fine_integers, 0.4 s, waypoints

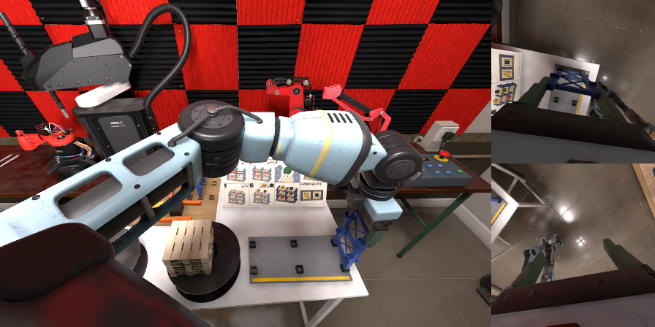R 338 -409 313, 0 -1 -100, 0 -100 1, 110. L 545 -90 187, 7 -12 -99, -88 -47 0, 87. Base. Head 27 40. Camera 175 38 603, 68 35 -64, 45 -89 0
33793,-40900,31323,31354,0,10,11000,54491,-8954,18680,26311,-15791,1848,8696,0,0,0,4699,6988

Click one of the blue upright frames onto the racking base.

33788,-40896,31325,31354,0,12,11000,54454,-8944,17577,26322,-15810,1841,7711,-2,-2,0,4696,6987
